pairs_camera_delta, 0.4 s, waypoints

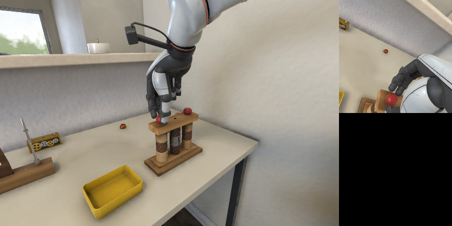R -27 5 483, 0 94 35, -38 -32 87, 33, tips 21 39 177, 33 93 178, 9 94 178, -14 57 94, -30 56 84. Base. Camera 360, -1 -93 -36

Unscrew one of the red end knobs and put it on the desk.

position x=-1 y=+1 z=+1 rotation rx=+0.2 ry=+30.7 rz=+11.3 thumb thumb_x=+0 thumb_y=+0 thumb_z=+0 index index_x=+0 index_y=+0 index_z=+0 middle middle_x=+0 middle_y=+0 middle_z=+0 ring ring_x=+0 ring_y=+0 ring_z=-1 little little_x=+0 little_y=+0 little_z=+0 | base forward=+0 left=+0 turn_left=+0.0
